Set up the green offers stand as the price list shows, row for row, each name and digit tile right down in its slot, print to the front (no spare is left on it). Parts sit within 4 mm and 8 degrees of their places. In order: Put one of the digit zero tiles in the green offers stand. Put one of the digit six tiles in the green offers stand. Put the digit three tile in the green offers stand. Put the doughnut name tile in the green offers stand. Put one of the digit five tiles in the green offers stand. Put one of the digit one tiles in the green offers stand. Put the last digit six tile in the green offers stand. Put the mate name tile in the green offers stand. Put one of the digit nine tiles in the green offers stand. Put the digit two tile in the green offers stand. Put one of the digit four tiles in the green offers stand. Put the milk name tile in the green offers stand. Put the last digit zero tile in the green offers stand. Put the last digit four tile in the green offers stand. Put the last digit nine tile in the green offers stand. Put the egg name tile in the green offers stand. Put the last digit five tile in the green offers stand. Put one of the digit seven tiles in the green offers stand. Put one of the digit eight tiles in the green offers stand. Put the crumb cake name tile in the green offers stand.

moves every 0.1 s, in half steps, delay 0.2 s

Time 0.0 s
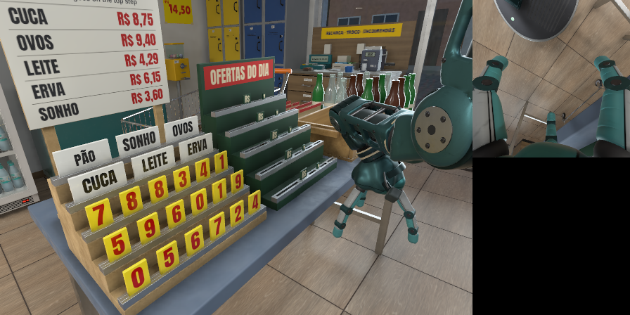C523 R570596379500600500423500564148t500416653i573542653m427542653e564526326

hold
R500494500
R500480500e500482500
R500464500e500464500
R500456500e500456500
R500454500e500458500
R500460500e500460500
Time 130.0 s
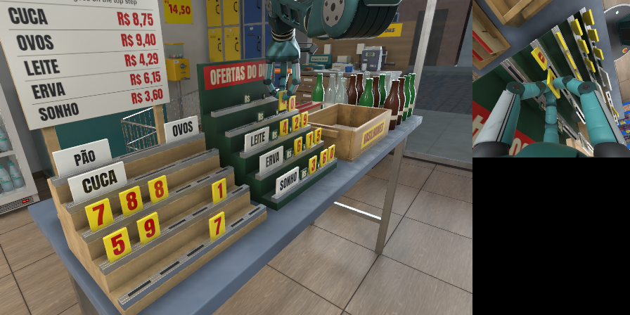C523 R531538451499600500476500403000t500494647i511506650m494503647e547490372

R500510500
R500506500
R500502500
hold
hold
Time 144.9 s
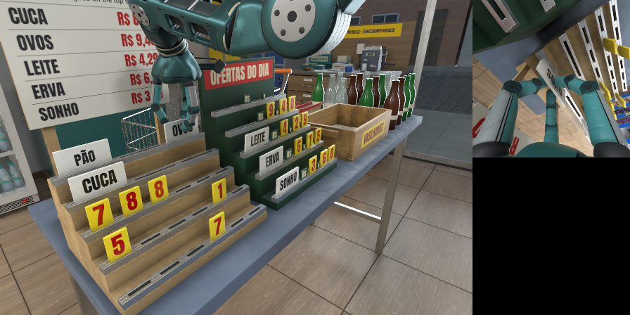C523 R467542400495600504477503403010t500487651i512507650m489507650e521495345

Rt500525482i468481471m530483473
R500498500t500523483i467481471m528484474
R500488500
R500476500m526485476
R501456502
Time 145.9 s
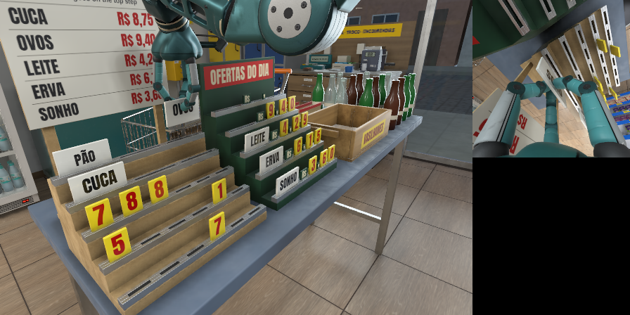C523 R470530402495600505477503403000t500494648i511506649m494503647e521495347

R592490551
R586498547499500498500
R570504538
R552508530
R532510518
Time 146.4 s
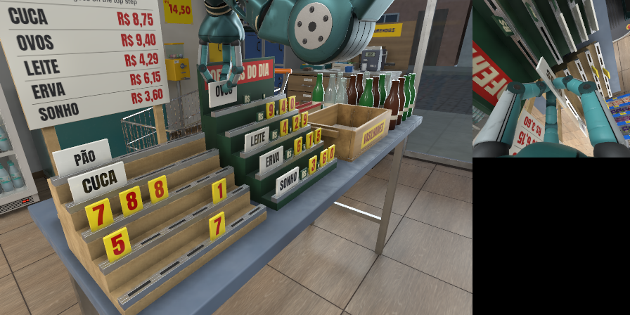C523 R493524415495600504477503403000t500494648i511506649m494503647e532498352

R516512509
hold
hold
R500500500
hold
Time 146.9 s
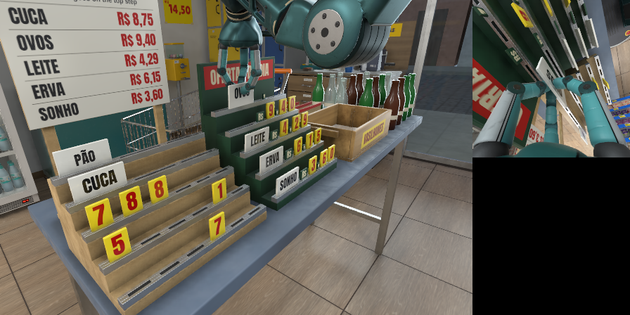C523 R501527419495600504477503403000t500494648i511506649m494503647e536499353

R500504500
R500516500497500499500
R500528500494500496500
R500538500494502496500
R498542501497502497500
R499538498
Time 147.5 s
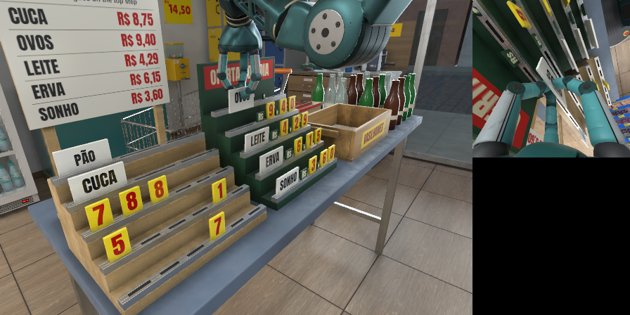C523 R501530419497600502477501403000t500494648i511506649m494503647e536499353

R499530498
R500520500
R500512500
R501510502
R500512500
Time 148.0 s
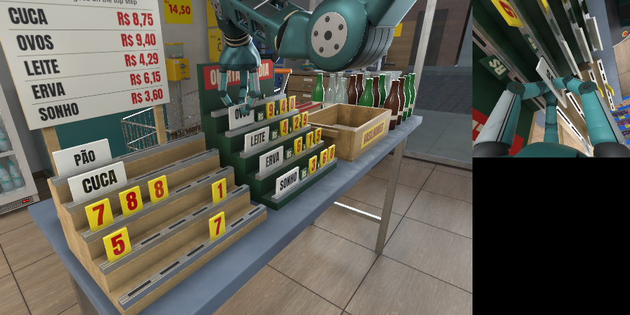C523 R501540419498600500476500403000t500494648i511506649m494503647e537500352

hold
hold
hold
R500506500
R500510500t500520485i468482472
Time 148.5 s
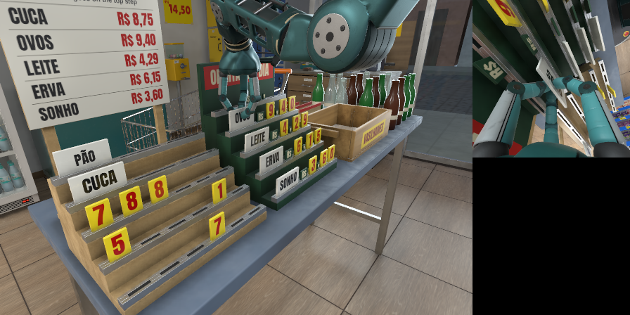C523 R501542419498600501476500403000t500494648i511506649m494503647e537501352

R500508500t500514491i475486481m519489485
R500504500t500499500i491495496m504498499
Rt500489504i504502502m491505505
Rt500488505i505503503m489506506
Rt500488504i506503502m488507505
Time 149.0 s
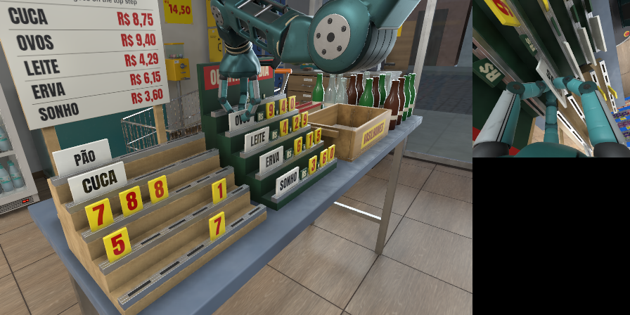C523 R501543419498600501476500403002t500492648i511506650m494504648e537501351

Rt500495502i504502502m493504503
Rt500499500i501501500m498501500
R500498500t500502499m501499499
R502490499
R502478499t500501500
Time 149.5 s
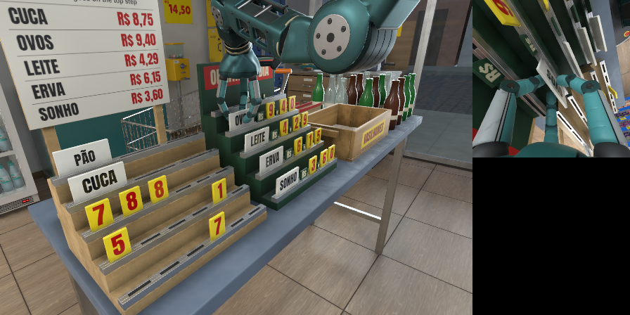C523 R501543419498600501476500403023t500480653i516510652m483510653e538501351

R500462500
R496450495
R485458476
R472474455
R460494434
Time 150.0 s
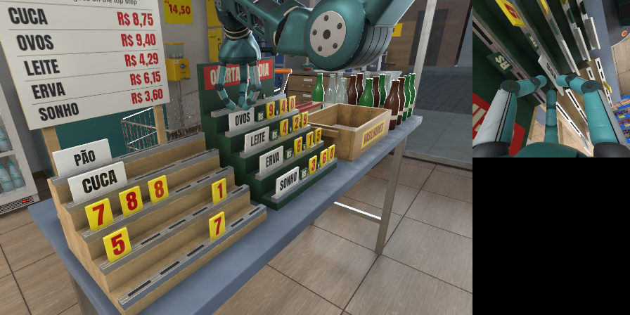C523 R500534418498600501476500403021t500482653i516509652m484509652e536500352

R453510419501500502500
R451522414501498504500
R453524415503500503500
R453526415503500503500
R451526414504498505500
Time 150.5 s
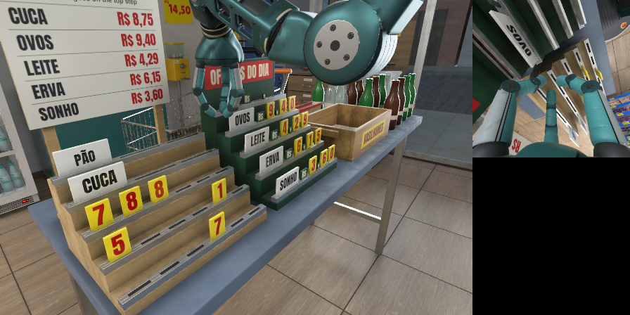C523 R489535398496600502477501403021t500482653i516509652m484509652e534503343

R451526414504500505500
R451526416504500505500
R451526416504500505500
R451526416504500505500
R451526416
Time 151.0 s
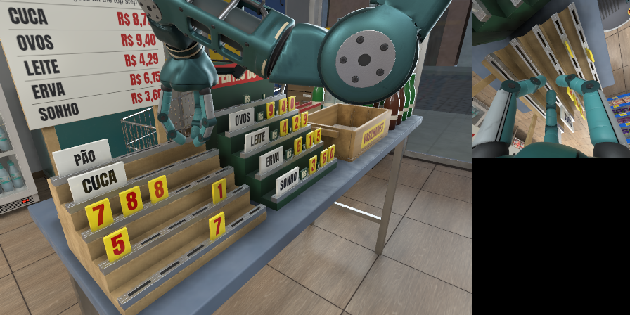C523 R475543374492599507477505403021t500482653i516509652m484509652e534506330

R453526415501498504500
R451524416501498504500
R451526416501500504500
R453526421501500502500
R458526428
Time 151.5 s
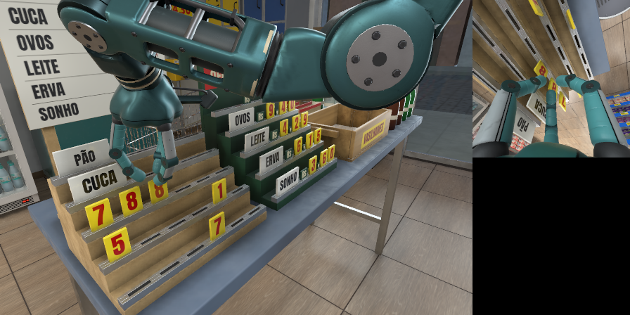C523 R462550351489599510477508403021t500482653i516509652m484509652e530506321

R467524442
R478524457
R487520477
R492514490
R497508497
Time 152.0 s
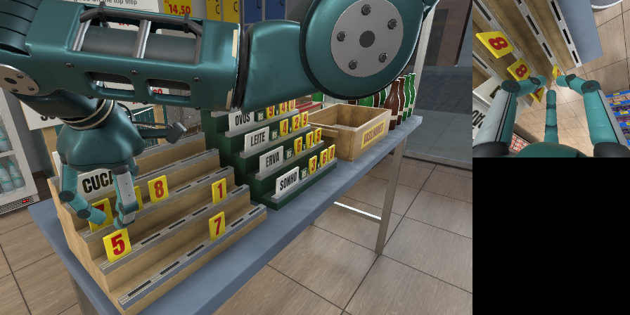C523 R453557334489599511477508403021t500482653i516509652m484509652e522502315

hold
hold
R502514499
R502526499
R500532500
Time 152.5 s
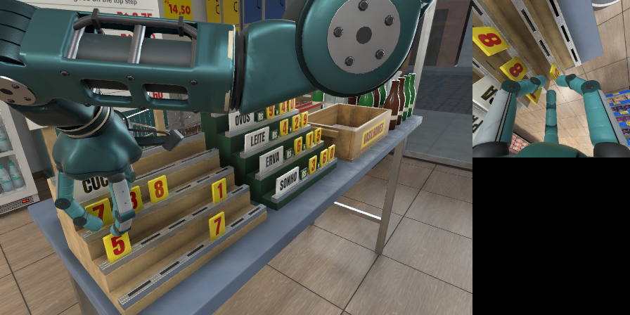C523 R452559334488599510477508403021t500482653i516509652m484509652e521501314

R498530501t500503500i498499500m502499500
R500520500t500503499i497498499m504498499
R500510500t500514493i484491491m516491491
Rt500502500i498499500m502499500
Rt500507497i491495495m509495495
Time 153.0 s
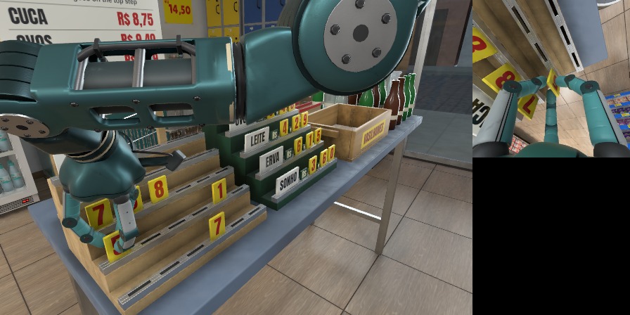C523 R452566334489599510477508403015t500484652i514508652m486508652e520501314

Rt500514493i481489487m517490488
Rt500524483i469482473m529483474
Rt500523483i467481471m529483473
R500490500t500523484i466481471m529483474
R498478501m528484474
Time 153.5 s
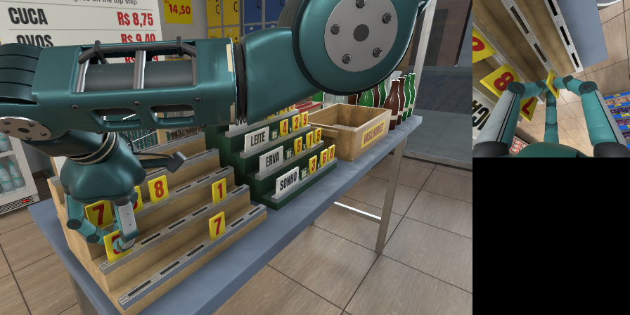C523 R453566334489599510477507403001t500493648i511506649m494503647e520501314

R499460503
R503442507t500522484
R515436524
R529438543
R543448563
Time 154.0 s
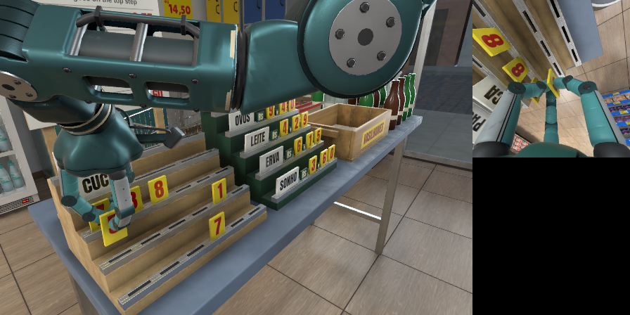C523 R453556335488599510477507403000t500494648i511506650m495503648e521501315

R550460577
R552470583
R553476585
R555478584
R554476582
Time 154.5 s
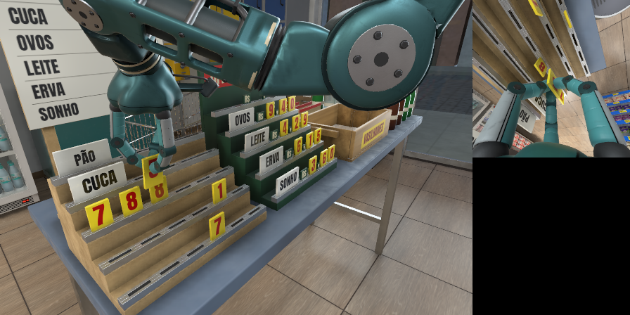C523 R465544354488599510477507403000t500494648i511506650m495503648e530506321

R552476583499500498500
R553476585
R553476585
R555476584501500497500
R555476584
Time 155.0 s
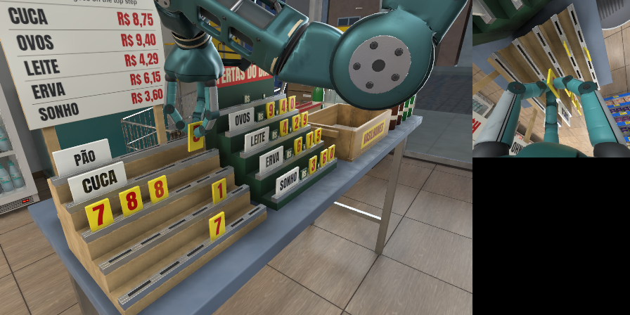C523 R480537378489599509477506403000t500494648i511506650m495503648e537508329

R553476585
R553476585499502498500
R554476582
R553476585
R553476585
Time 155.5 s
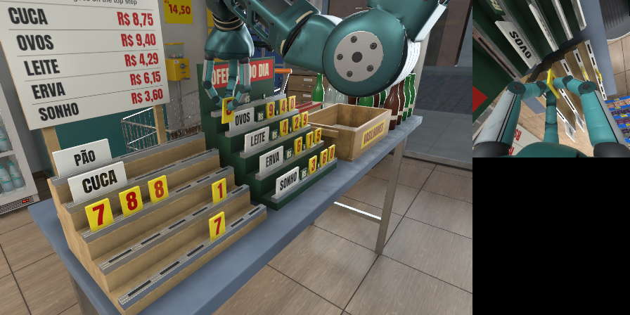C523 R495531401491599508477506403000t500494648i511506650m495503648e539506339

R554476582499500498500
R554476582
R553476585
R553476585
R554476582499500498500
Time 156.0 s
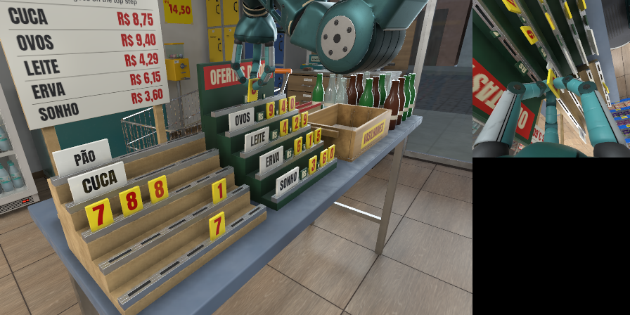C523 R510524424491599507477505403000t500494648i511506650m495503648e541501353

R554476582
R553474585
R552476583
R547480581
R540486577
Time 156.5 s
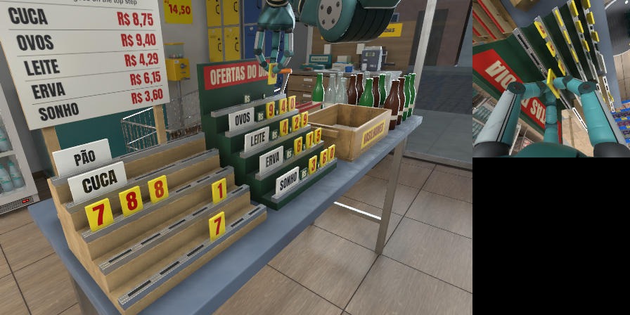C523 R524517448492600506477504403000t500494648i511506650m495503648e545492370

R523494566
R508502550
R497506533
R492506518
R492504507
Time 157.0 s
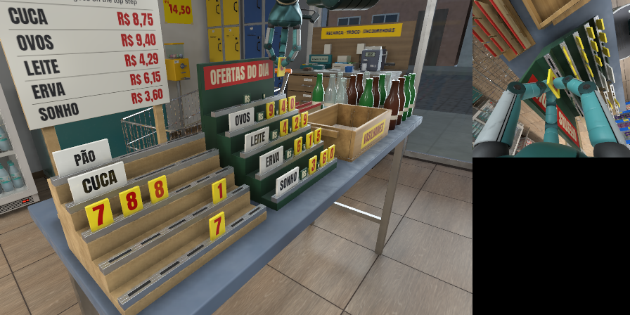C523 R532516466492600506477504403000t500494648i511506650m495503648e548479383

hold
hold
hold
R502514499499500498500
R501528497499502496500
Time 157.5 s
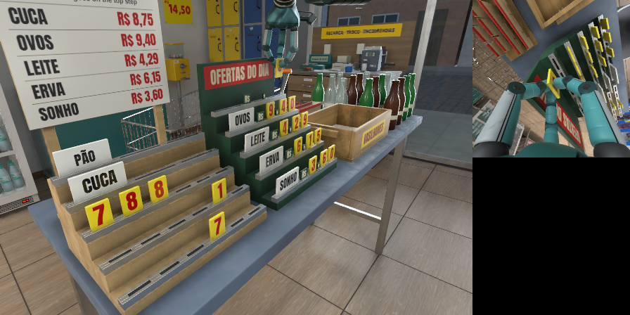C523 R531516468492599507477505403000t500494648i511506650m495503648e547477385

R499540498498502494500
R499544498
R499538498499500498500
R502528499
R500518500
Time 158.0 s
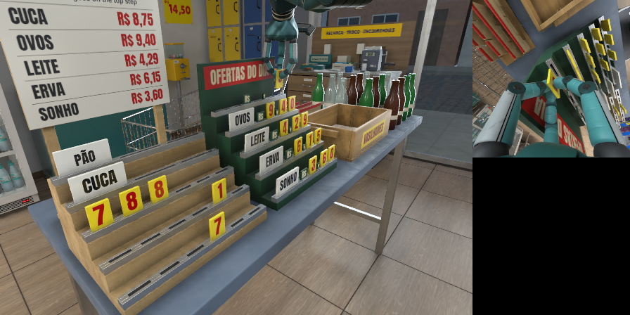C523 R531526467495600505476504403000t500494648i511506650m495503648e547478384

R500514500
R500512500
R500510500
R500506500
hold
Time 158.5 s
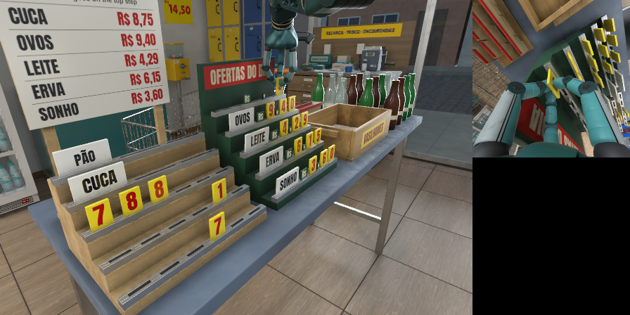C523 R531530467496600505476504403000t500494648i511506650m495503648e547478383

hold
hold
R500506500
R500510500i467481471m528484475
R500508500t500514491i474485481m520488484
R500504500t500500499i490495495m504498497
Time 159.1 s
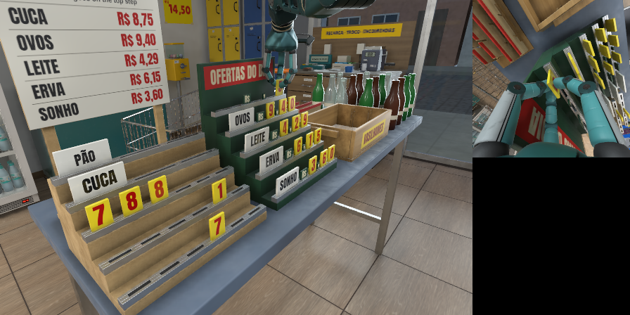C523 R531532467496600506476504403000t500494648i511506650m495503648e547478383

R500502500t500489504i503502502m491505504
Rt500489504i505503502m489506505
Rt500489504i506503502m489507505
Rt500495502
Ri501501501m498501501
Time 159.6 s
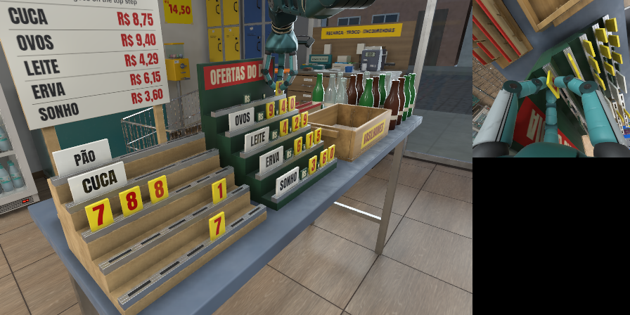C523 R531533467496600506476504403015t500484652i514508652m487508651e547478383

R500496500t500501500m501500500
R499488498
R499476498
R500458500
R500440500
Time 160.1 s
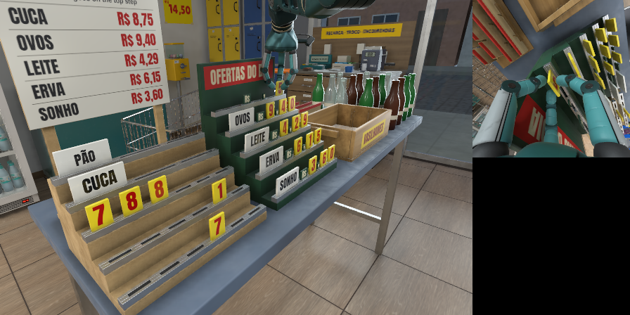C523 R531531467496600506476505403021t500482653i516509653m484509653e547479383

R496426491
R492424478
R481444456
R474476435
R468508420
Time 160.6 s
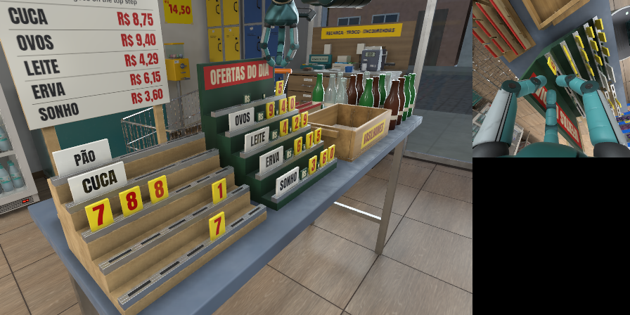C523 R530513464495600506476505403020t500482653i516509653m484509653e546478384

R465532413
R464544411499500503500
R464548411
R466548410501500502500
R466546410
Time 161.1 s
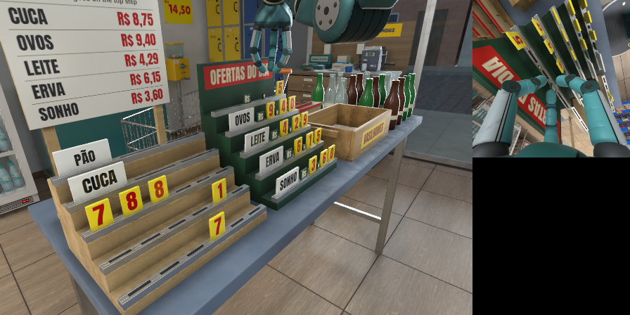C523 R521518441494600507476505403020t500482653i516509653m484509653e543492369

R466546410501500502500
R464546411501500502500
R465546413501498502500
R465546413501498504500
R467546412
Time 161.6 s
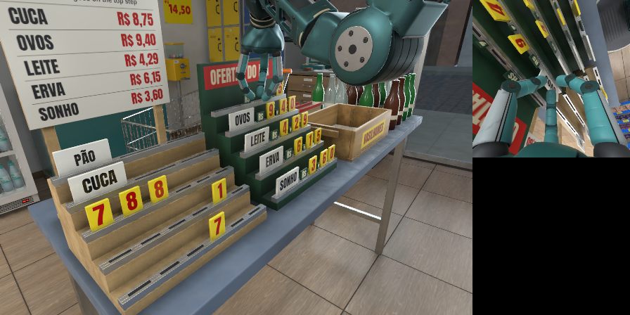C523 R511531416493599509476507403020t500482653i516509653m484509653e544505348

R466546410499500503500
R464544411499500503500
R465546413501500502500
R465546413501500502500
R464546411501498502500
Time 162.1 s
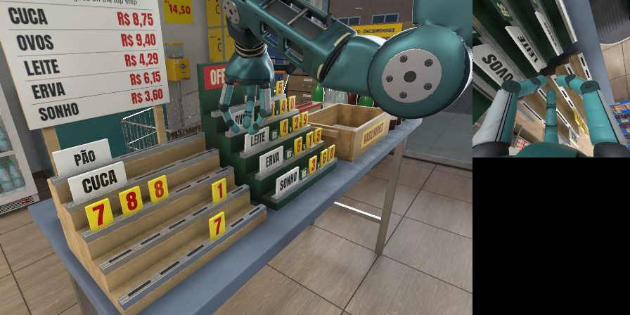C523 R502544392490599510477507403020t500482653i516509653m484509653e550511330

R466546410
R467546412499500503500
R467544418
R470542426
R476540441
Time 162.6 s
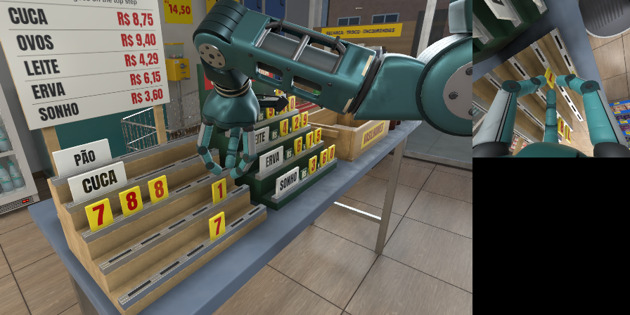C523 R493556367489599511477508403020t500482653i516509653m484509653e555513321

R481534456
R490526474
R496518489
R499510496
hold
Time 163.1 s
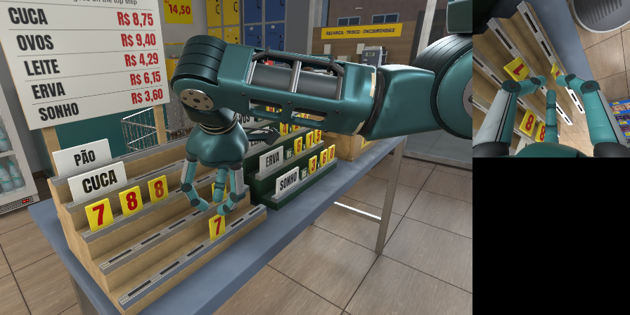C523 R488566355489599511477508403020t500482653i516509653m484509653e555513319

hold
R500512500
R500526500
R500532500
R500530500t500503500i497498500m503498500
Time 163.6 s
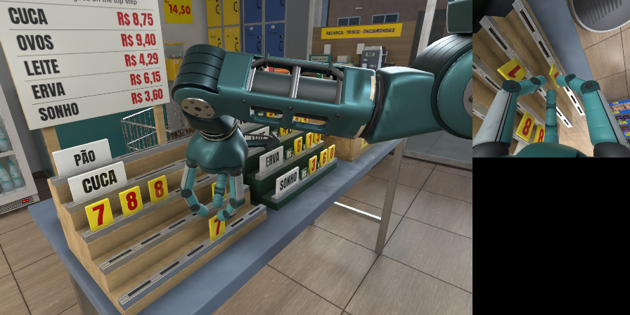C523 R488568354489599511477508403020t500482653i516509653m484509653e555513319

R500520500t500504498i494497497m506497497
R500510500t500513494i484491491m516491491
Rt500503499i497498498m504498498
Rt500508497i489494495m510494495
R500500500t500513493i480488487m518490488
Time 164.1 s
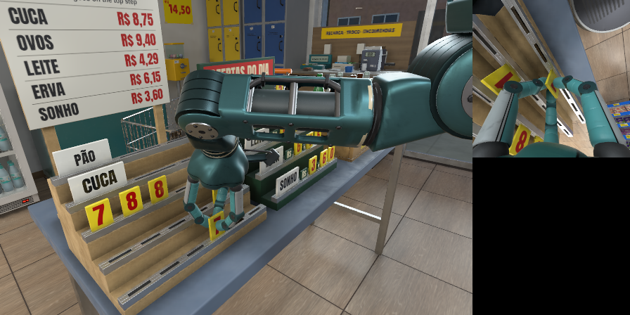C523 R488574354489599510477508403006t500489650i511506650m491505650e555513319

Rt500523484i469482474m529483475
R500498500t500524483i466480469m530483472
R498490501t500523483i465480468m530483472
R498478501i465480469
R498456501
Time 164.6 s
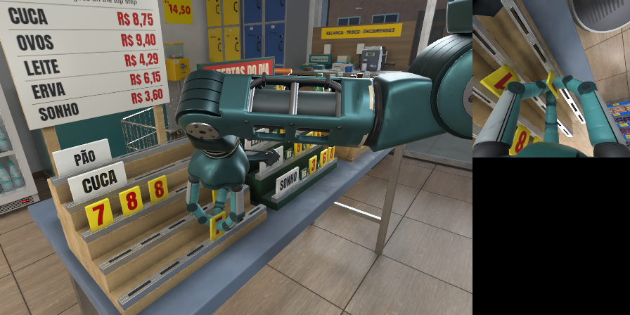C523 R488574354489599510477508403000t500493648i511506650m495503648e555513319

R500436504
R504420518t500522484
R513412534
R521420556
R526436576
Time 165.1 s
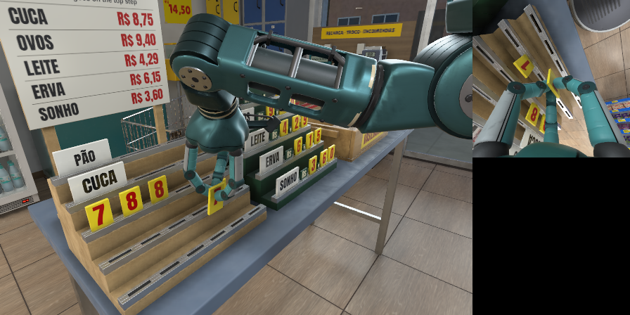C523 R488557357488599511477508403000t500494648i511506650m495503648e555513319

R530450587
R531460593499500498500
R532464597
R532464597
R534464596501500497500
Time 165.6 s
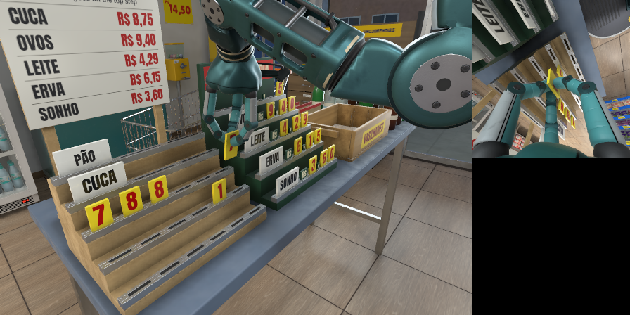C523 R496542379489599509477506403000t500494648i511506650m495503648e551512324

R533466594
R533466594499500498500
R534464596
R532464597499502498500
R532464597
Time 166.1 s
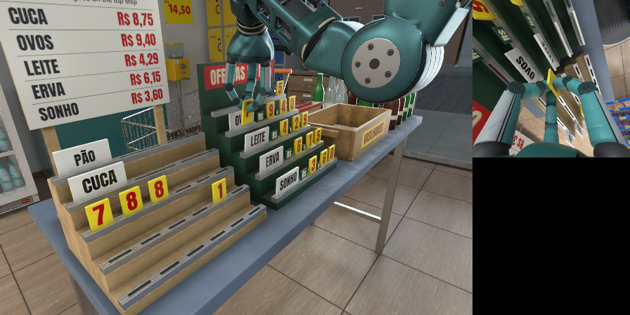C523 R505532406490599508477506403000t500494648i511506650m495503648e545508338

R533464594501500497500
R533464594
R531464595500500500500
R533466594
R533468592
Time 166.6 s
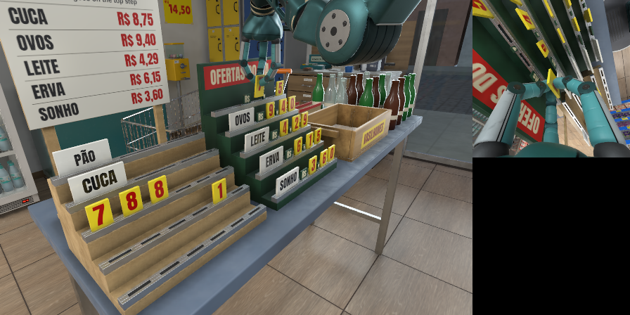C523 R514523433492599507477505403000t500494648i511506650m495503648e542499358

R530470585502500499500
R524480570
R518490555
R513500534
R506506517
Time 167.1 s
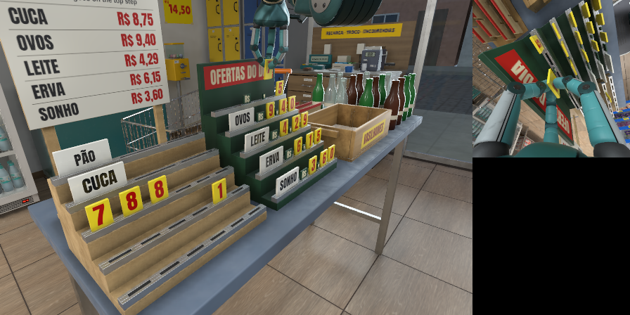C523 R521516455492599507477505403000t500494648i511506650m495503648e543485376

R500506506
hold
R500500500
hold
R500502500
R500514500499502496500
R501528497498502494500
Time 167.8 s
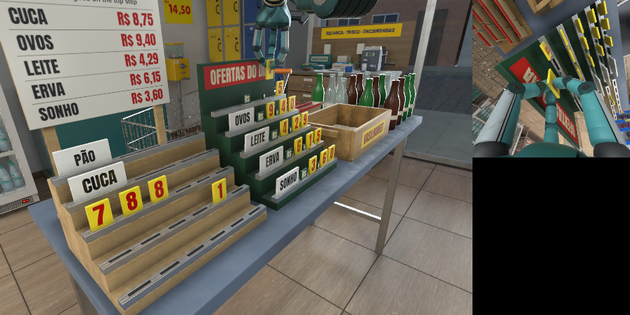C523 R523516459492599507477505403000t500494648i511506650m495503648e544482379

R501536497498502494500
R499542498
R499538498
R500530500
R502520499
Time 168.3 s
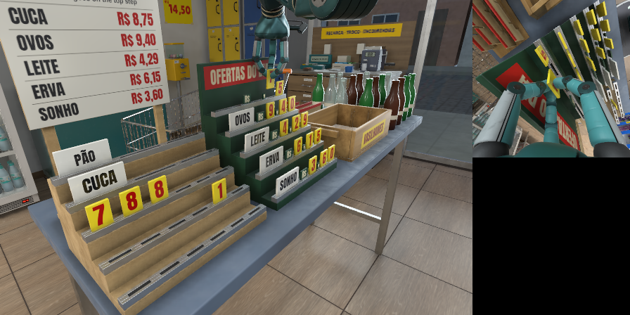C523 R523524459496600506476505403000t500494648i511506650m495503648e543483378

R500512500
R500512500
R500510500
R500506500
hold
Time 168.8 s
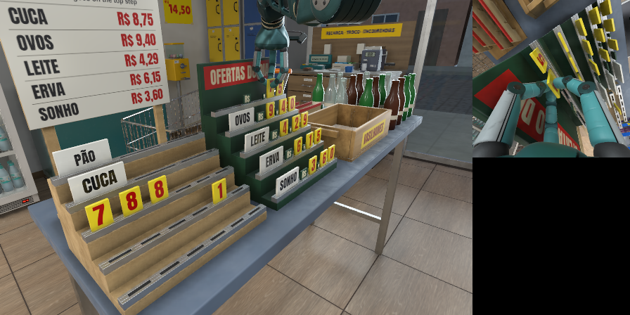C523 R523530459496600506476505403000t500494648i511506650m495503648e543484377

hold
hold
R500506500
R500510500m528484473
R499510498t500515491i473484480m521488483
R500504500499500498500t500500499i490494494m504497497
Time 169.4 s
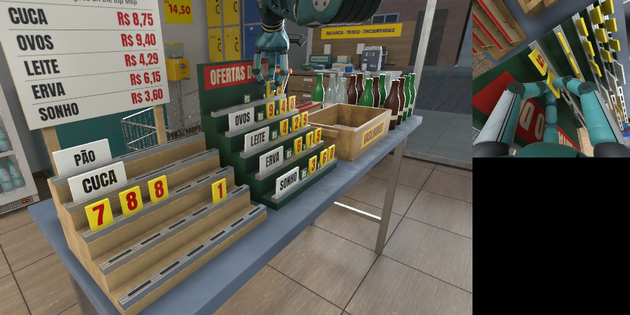C523 R523532459496600506476505403000t500494648i511506650m495503648e543485377

Rt500489504i503502502m491505504
Rt500489504i505503502m490506504
Rt500489504i506503502m489507504
Rt500495502
Rt500499500i501501500m498501501
